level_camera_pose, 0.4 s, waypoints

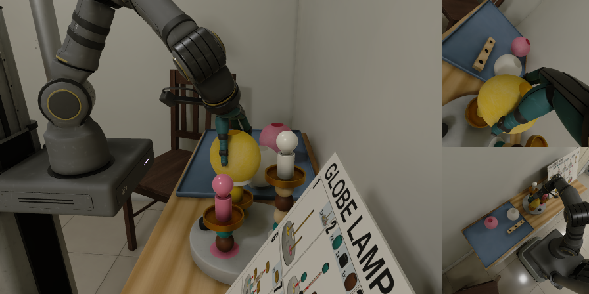R 20 244 575, 8 99 -6, 46 2 89, 72, tips 13 -4 105, 18 80 106, 4 80 105. Base. Camera 410, -1 38 93, 100 3 0
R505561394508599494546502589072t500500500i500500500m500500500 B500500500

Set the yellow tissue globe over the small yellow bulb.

R505567394515598490547502588056t501504501i499496500m500498500
